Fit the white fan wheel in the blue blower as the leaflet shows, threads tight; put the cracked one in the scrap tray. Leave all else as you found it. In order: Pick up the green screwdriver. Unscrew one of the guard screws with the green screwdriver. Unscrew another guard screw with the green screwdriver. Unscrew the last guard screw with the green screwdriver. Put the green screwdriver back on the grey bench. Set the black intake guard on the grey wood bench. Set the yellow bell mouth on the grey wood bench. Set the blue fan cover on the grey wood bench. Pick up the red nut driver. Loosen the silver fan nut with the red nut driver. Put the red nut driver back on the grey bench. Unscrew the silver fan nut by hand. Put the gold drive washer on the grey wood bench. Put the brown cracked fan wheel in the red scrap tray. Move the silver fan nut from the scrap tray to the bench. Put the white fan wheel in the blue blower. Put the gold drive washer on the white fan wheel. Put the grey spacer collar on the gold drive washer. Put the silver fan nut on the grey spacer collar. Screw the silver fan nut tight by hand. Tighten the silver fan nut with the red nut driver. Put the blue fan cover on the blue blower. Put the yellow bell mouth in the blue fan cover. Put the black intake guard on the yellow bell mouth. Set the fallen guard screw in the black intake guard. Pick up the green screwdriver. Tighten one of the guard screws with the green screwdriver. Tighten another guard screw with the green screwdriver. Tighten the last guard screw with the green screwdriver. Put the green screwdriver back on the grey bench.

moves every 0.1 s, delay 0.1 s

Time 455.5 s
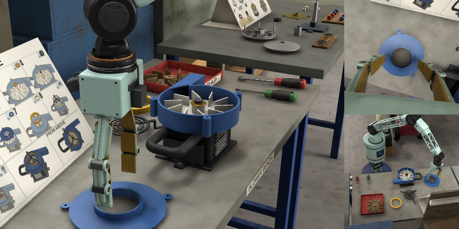C525 R471644467500600500531500595123e560483489

R500521500
R500509499
R500504500
hold
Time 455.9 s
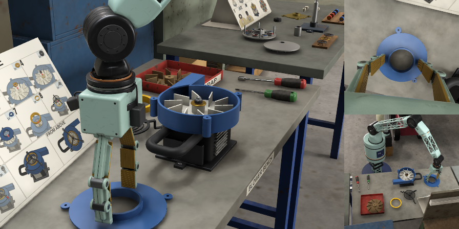C525 R471652467500600500531500595123e557489489

R500499500500500501467
hold
hold
hold
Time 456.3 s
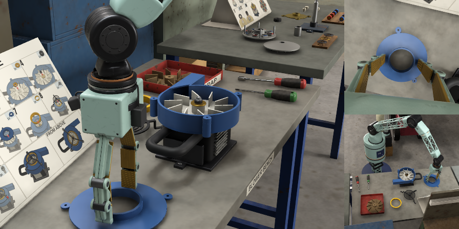C525 R471652467500600500531500595117e557488489

hold
hold
R500499500
R500496500
R500490500500500500490
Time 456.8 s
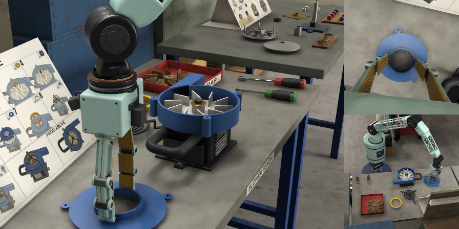C525 R471651467500600500530500595097e557488489

R500476500
R500463500
R500449500
R501444502
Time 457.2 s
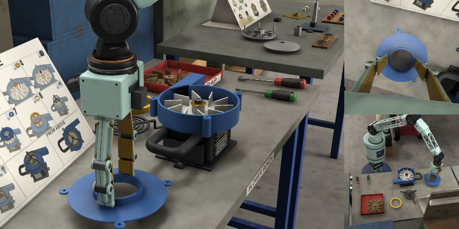C525 R471640467499600500530501595097e560483489

R505443508
R511448516
R519460529
R526471540
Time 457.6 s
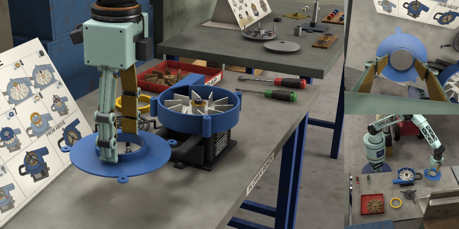C525 R474618471498600500530501595097e570470493

R531483547
R532489548
R533494549
R533497550
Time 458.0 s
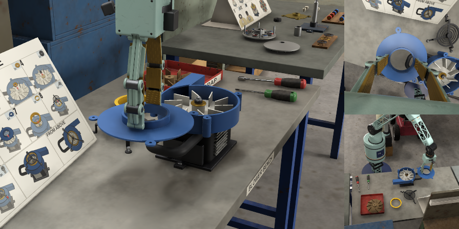C525 R487611490498600499530502595097e581457504

R533497549
R533498549
R533498550
R532499550
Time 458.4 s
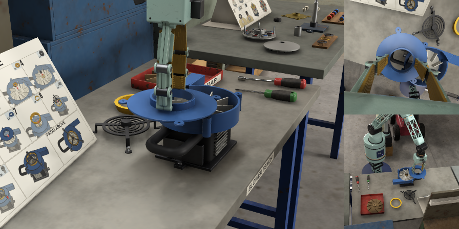C525 R501610510498600499530502595097e590448515

R533499549
R531501547
R523509534
R513517519
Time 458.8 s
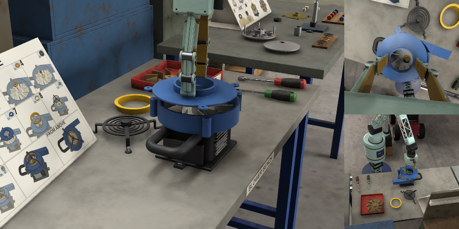C525 R515610529498600498530502595097e598442525

R505516507
R501507502
hold
hold
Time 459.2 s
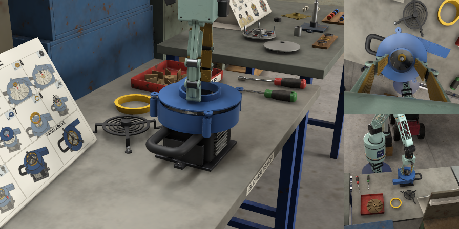C525 R517615532500600500530500595097e596443528

hold
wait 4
R500500500
R499501500
R499503500
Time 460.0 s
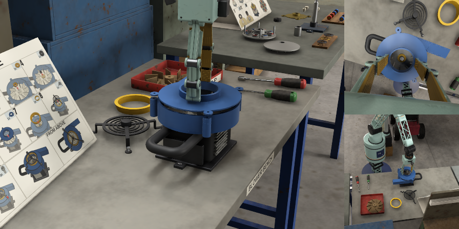C525 R517615532500600500530500595097e596443528

R499505500
R500505500
R500505500
R500504500
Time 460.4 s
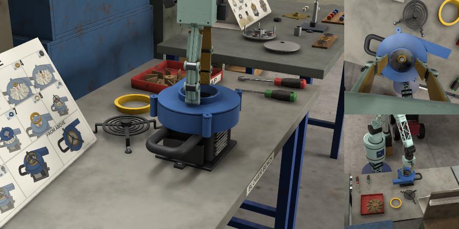C525 R516617532500600500530501595097e595444528

R500503500
R500499499
hold
hold
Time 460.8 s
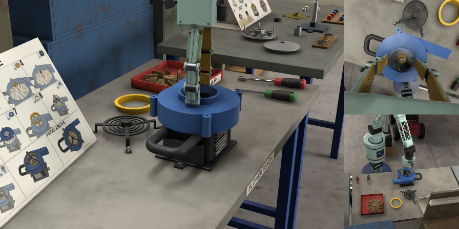C525 R516617532499600500530500595097e595445528

hold
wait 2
R500500500500500500525
hold
hold
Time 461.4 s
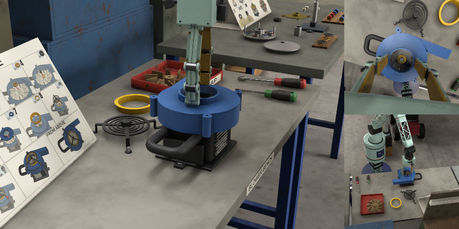C525 R516617532500600500530500595101e595445528

R501500500
hold
hold
hold
R500495500
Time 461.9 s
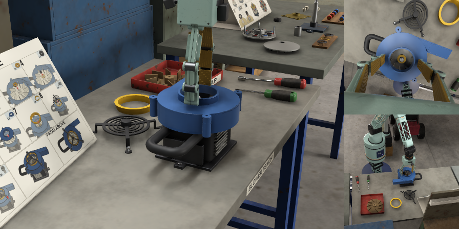C525 R516617532500600500530500595123e595445528

R499488500500501500519
R494482510500504500500
R486481522500508499500
R478487536500512499500
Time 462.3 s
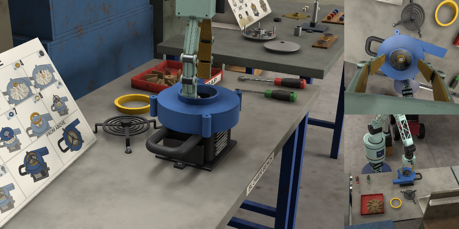C525 R515612534499600500534500594127e597443528

R472495544500516500500
R469501549500518500500
R468502551500518500500
R469502551501517500500
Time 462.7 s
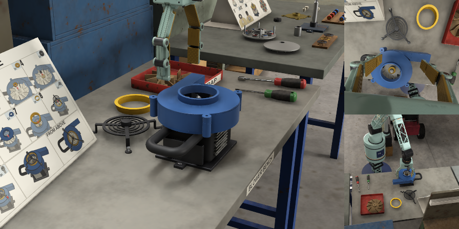C525 R504610553501600499554501584142e592447537

R469504551501517501500
R470507549502517501500
R470511549502517502500
R471518546502517502500
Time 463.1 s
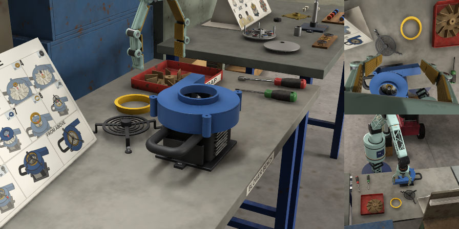C525 R492611573502600498573500568142e584456549

R473526545502516501500
R475535539502514501500
R478542535502512502500
R481546531502511502500
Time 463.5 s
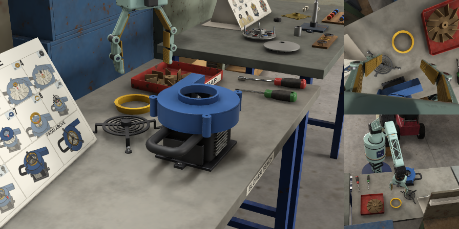C525 R481623591502600498587499550142e573469560

R482546529502510502500
R485542522502507502500
R491534513501504503500
R497520505501502503500
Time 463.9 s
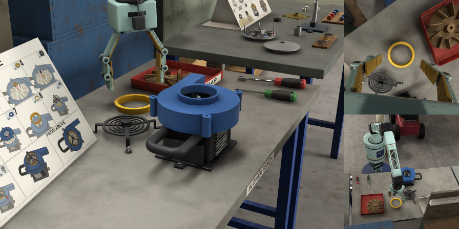C525 R475640602502600499592499539142e563485569

R499509502
hold
hold
hold
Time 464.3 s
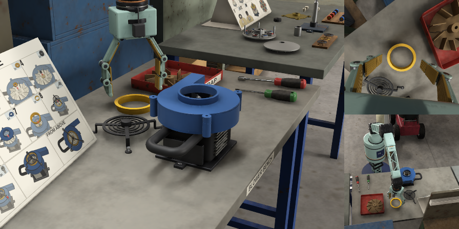C525 R474644603500600499593500538142e562488570

hold
hold
R500513500
R500525500
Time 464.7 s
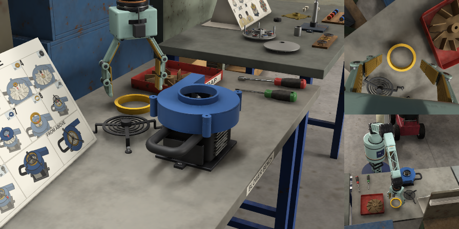C525 R474644603500600499593501538142e562488570

R500529500
R499519501
R499508501
R500504500
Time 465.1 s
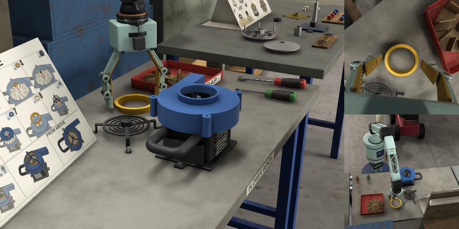C525 R474654603500600499593500538142e559493571

hold
R500500500501500500470
R500501500
hold
